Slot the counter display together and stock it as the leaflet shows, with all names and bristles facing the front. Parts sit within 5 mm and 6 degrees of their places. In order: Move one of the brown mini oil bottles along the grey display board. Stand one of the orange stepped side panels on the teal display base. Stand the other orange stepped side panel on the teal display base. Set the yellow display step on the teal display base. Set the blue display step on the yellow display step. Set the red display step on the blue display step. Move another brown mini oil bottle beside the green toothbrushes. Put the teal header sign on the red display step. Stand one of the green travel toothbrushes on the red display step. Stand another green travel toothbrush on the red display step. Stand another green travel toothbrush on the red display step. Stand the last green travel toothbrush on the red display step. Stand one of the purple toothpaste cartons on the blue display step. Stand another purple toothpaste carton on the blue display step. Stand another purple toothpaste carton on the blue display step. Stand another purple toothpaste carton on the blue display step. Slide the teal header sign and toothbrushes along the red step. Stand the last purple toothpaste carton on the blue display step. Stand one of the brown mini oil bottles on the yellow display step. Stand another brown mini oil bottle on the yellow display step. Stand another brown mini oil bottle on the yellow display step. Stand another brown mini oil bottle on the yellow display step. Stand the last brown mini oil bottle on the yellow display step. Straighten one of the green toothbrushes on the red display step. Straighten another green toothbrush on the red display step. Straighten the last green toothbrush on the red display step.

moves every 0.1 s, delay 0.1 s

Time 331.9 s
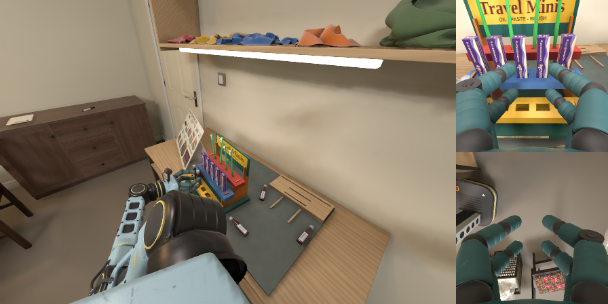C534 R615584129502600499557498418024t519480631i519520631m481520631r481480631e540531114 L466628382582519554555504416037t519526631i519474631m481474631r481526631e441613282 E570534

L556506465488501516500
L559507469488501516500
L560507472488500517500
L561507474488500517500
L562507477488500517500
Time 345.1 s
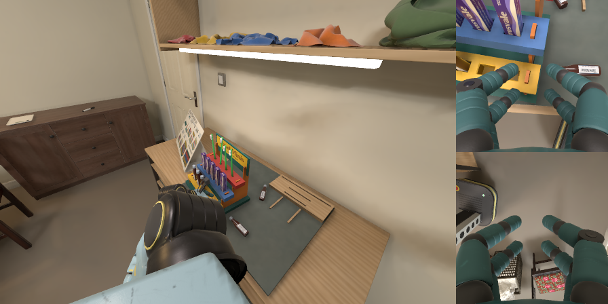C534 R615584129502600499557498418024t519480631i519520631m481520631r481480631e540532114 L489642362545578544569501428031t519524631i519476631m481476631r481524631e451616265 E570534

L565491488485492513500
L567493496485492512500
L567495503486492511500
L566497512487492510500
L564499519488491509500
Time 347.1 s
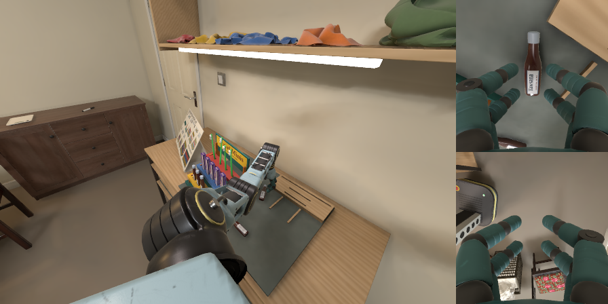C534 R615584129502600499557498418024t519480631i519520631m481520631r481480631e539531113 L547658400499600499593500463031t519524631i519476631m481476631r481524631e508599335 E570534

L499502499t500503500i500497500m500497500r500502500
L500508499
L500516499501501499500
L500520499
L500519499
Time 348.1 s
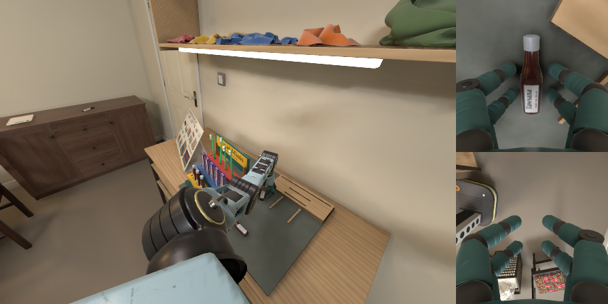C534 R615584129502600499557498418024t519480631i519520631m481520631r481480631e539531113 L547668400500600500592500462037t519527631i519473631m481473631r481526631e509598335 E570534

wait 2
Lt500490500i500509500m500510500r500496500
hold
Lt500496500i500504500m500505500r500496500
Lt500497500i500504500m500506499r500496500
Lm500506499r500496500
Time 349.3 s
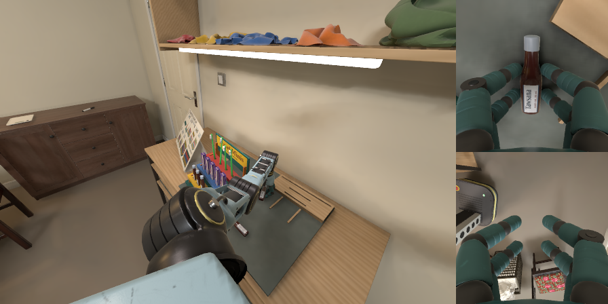C534 R615584129502600499557498418024t519480631i519520631m481520631r481480631e539531113 L547667400500600500592500462021t519518631i519480631m481477632r481520631e509598335 E570534

Lt500482492i500529486m500530486r500472487
Lt500485493i500524488m500525489r500476489e494498505
L500500500t500487495i500522490m500523491r500479491
Lt500488495i500520491m500521492r500480492e490496508
L499493500r500481492
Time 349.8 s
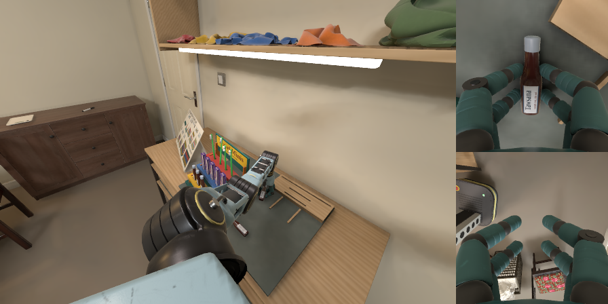C534 R615584129502600499557498418024t519480631i519520631m481520631r481480631e539531113 L547668400500600500592500462016t519515630i519483631m481479631r481518630e508598336 E570534

L498484499t500489495
L497477498501504499500t500489496
L496474496502510498500
L496474491505515497500r500480492e473516495
L497474486507518496500e467519492
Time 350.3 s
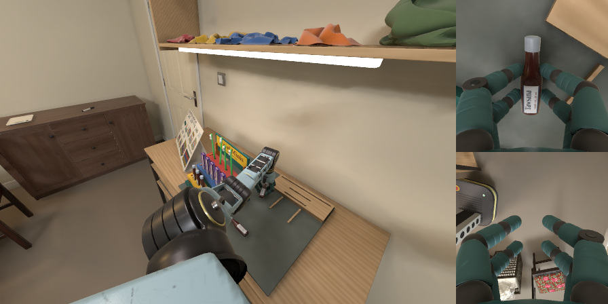C534 R615584129502600499557498418024t519480631i519520631m481520631r481480631e539531113 L547661400501600502591500458016t519516630i519483631m481479631r481518630e502600337 E570534

L498473479509518494500
L497472474511518492500
L494471469512516490500
L489471466513514488500
L483472463513512487500
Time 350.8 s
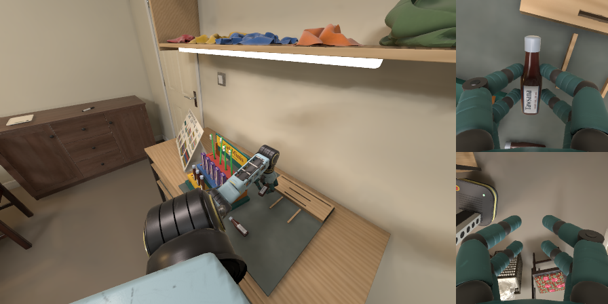C534 R615584129502600499557498418024t519480631i519520631m481520631r481480631e539531113 L546650391513598515577500436016t519516630i519483631m481480631r481518630e485610331 E570534

L477472463514511486500
L470473464514509485500
L465475465514508484500
L459477467514507484500
L455479470514506484500
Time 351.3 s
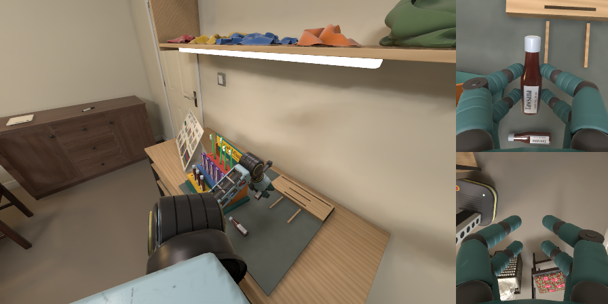C534 R615584129502600499557498418024t519480631i519520631m481520631r481480631e539531113 L536637374540586532564499424016t519516630i519483631m481480631r481518630e458619308 E570534

L451482474514505483500
L448485479514505483500
L444488484514504482500
L442491490514503482500
L441496497514502482500
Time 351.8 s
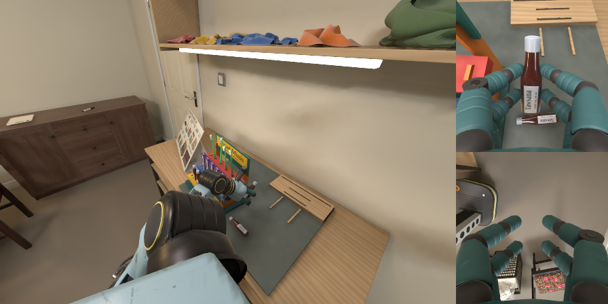C534 R615584129502600499557498418024t519480631i519520631m481520631r481480631e540532114 L518630365561567542558499418016t519516630i519483631m481480631r481518630e444615281 E570534

L441500504514501482500
L441505513514501482500
L443509521514500481500
L446515529514500481500
L451521535514500481500
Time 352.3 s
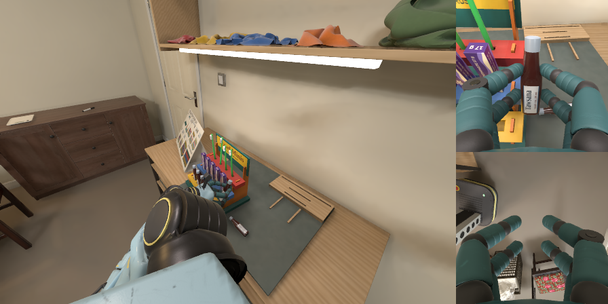C534 R615584129502600499557498418024t519480631i519520631m481520631r481480631e540532114 L494629367577539550554500416016t519516630i519483631m481480631r481518630e441609264 E570534

L458525539513500481500
L465528540512500482500
L473525533510499485500
L481520523508499489500
L489513512505499494500
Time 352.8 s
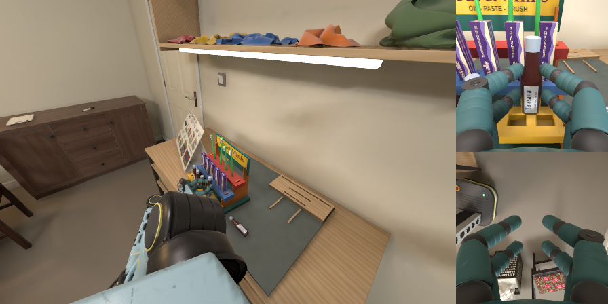C534 R615584129502600499557498418024t519480631i519520631m481520631r481480631e540532113 L478638382585506553553500415016t519516630i519483631m481480631r481518630e448618281 E570534

L494507505502499497500
hold
hold
hold
hold
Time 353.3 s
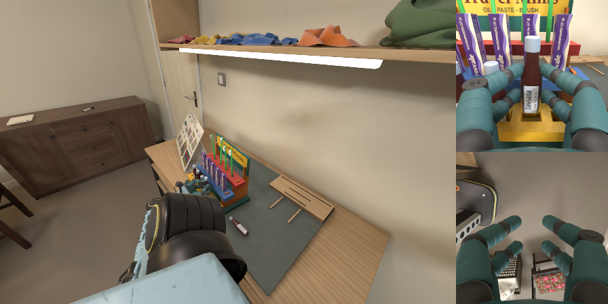C534 R615584129502600499557498418024t519480631i519520631m481520631r481480631e540532114 L475641385584499554554500416016t519516630i519483631m481480631r481518630e450619286 E570534

hold
hold
L500501501
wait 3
L500503500499499500500
L501505499498498499500
L501507499
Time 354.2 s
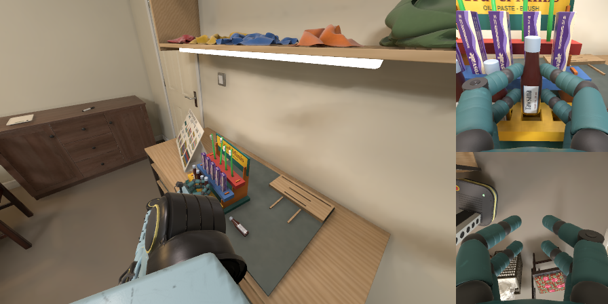C534 R615584129502600499557498418024t519480631i519520631m481520631r481480631e540532113 L475642385584499554554500416016t519516630i519483631m481480631r481518630e450619286 E570534

L500508500
L499509501m501520493
L499511501
L500512500
L500513500
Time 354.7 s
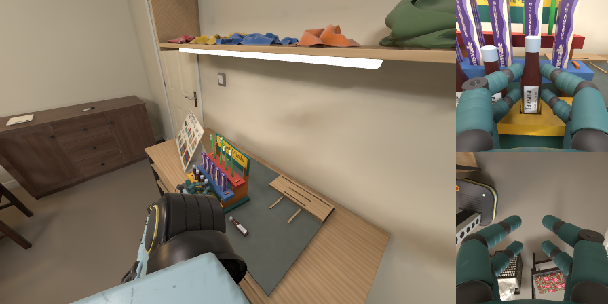C534 R615584129502600499557498418024t519480631i519520631m481520631r481480631e540532113 L475645385583499555555498417016t519516630i519483631m481480631r481518630e452620287 E570534

L500509500
hold
Li501519492m501519493r501481492
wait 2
Lt500494498i500510496m500510497r500490496
Lt499500500i500501500m500499500r500499500
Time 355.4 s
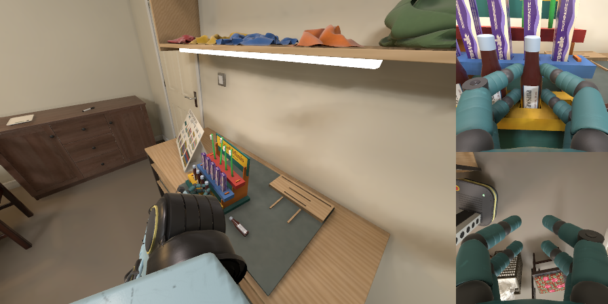C534 R615584129502600499557498418024t519480631i519520631m481520631r481480631e540532114 L475648385583499555555499417019t519517630i519482631m481478631r481519631e452620288 E570534

Lt500502500i500498500m500498500r500502500
Lt500504500i500496500m500496500r500504500
Lt500504500r500504500
Lm500497500
Lm500499500r500501500
Lt500501500i500498500
L494500497t500501500
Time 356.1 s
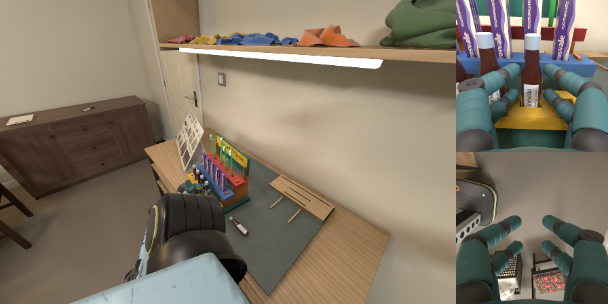C534 R615584129502600499557498418024t519480631i519520631m481520631r481480631e540532113 L475648385583499555555498417026t519521630i519478631m481475631r481523631e452620288 E570534

L485500491
L479501486t500501500m500501500
L477500484t500502500i500499500r500501500
L482500488
hold
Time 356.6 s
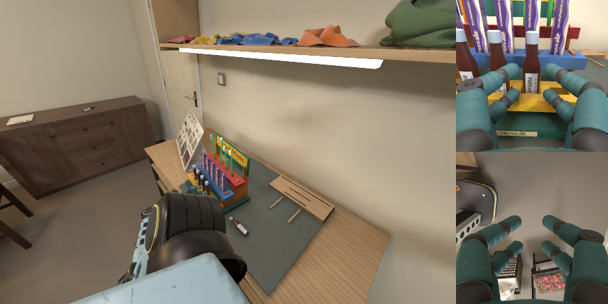C534 R615584129502600499557498418024t519480631i519520631m481520631r481480631e540532114 L468648381583499555555498417030t519523630i519477631m481476631r481523631e450619286 E570534

L496501498
hold
hold
hold
Le506503500
Le516508503
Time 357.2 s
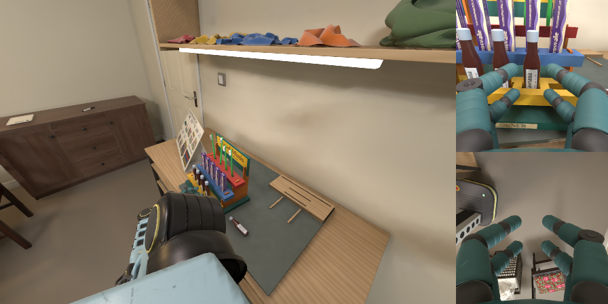C534 R615584129502600499557498418024t519480631i519520631m481520631r481480631e540532114 L467648380583499555555498417031t519524631i519476631m481476631r481524631e450619286 E570534

Le525512506
Le530513510
Le532512513
Le526509512
hold
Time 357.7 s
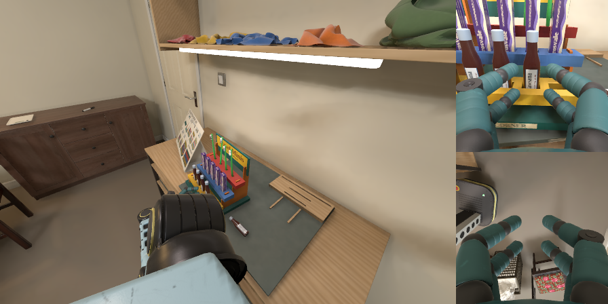C534 R615584129502600499557498418024t519480631i519520631m481520631r481480631e540531114 L466648380583499555555499417031t519524631i519476631m481476631r481524631e459623289 E570534

hold
hold
hold
Le496498497
Le487495492
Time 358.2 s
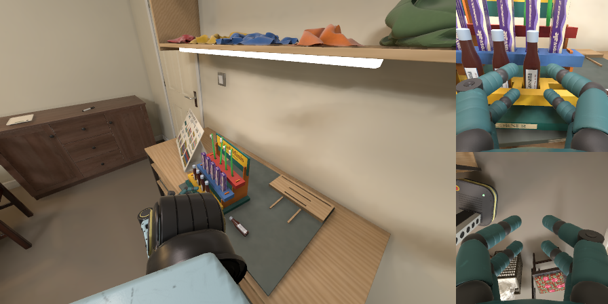C534 R615584129502600499557498418024t519480631i519520631m481520631r481480631e540531114 L467648380583499555555498417031t519524631i519476631m481476631r481524631e463624291 E570534

Le477491487
L499500500e471488486
L499500499499499501500t500503500i500497500m500497500r500503500e471487486
L499499496497499505500e478489482
L500497493494499509500
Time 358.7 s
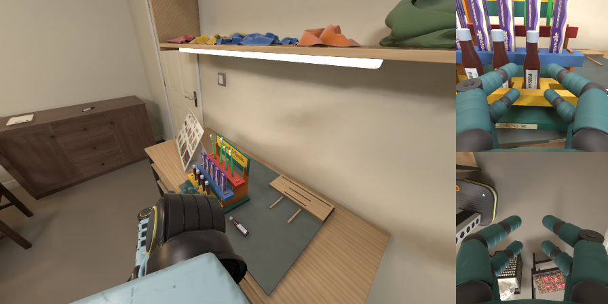C534 R615584129502600499557498418024t519480631i519520631m481520631r481480631e540532114 L467648380583500555555498417034t519525631i519475631m481475631r481525631e454621286 E570534

L502496490491499513500
L504495488489498516500
L507495487487497518500
L509494487487496519500
L512494487486495519500
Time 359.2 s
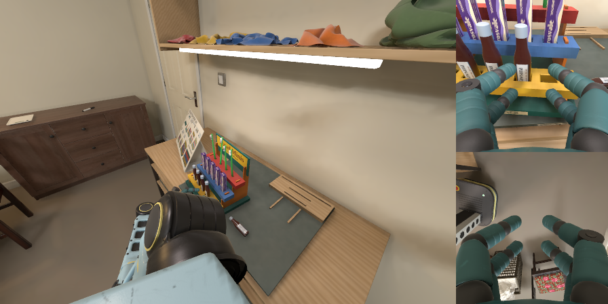C534 R615584129502600499557498418024t519480631i519520631m481520631r481480631e540531114 L468647375578527556558499419037t519527631i519473631m481473631r481527631e448617275 E570534

L513494487486495518500
L514494487486494517500
L514495487486494517500
L515495487486492516500
L516496488485491515500
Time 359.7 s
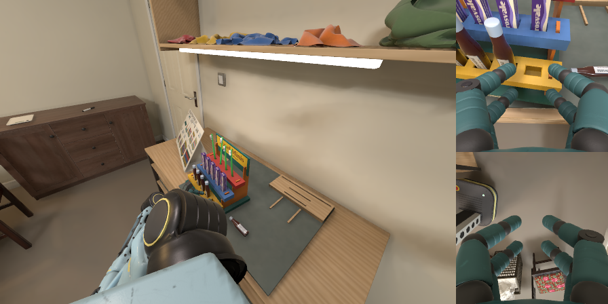C534 R615584129502600499557498418024t519480631i519520631m481520631r481480631e540532114 L474646369561559553566499425037t519527631i519473631m481473631r481527631e441609264 E570534

L517497488485490514500
L517498488485489514500
L518499488485488513500
L518500489485486512500
L518501491485485511500
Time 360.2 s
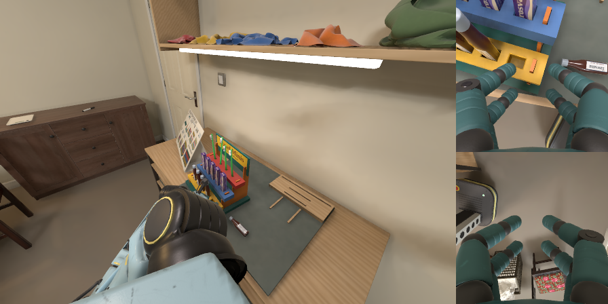C534 R615584129502600499557498418024t519480631i519520631m481520631r481480631e540532114 L481645363538580545577499436037t519527631i519473631m481473631r481527631e438606265 E570534

L519502491485484510500
L519503492485483509500
L520504493485482508500
L520504494486482507500e511515537
L521505495486481506500e514515536
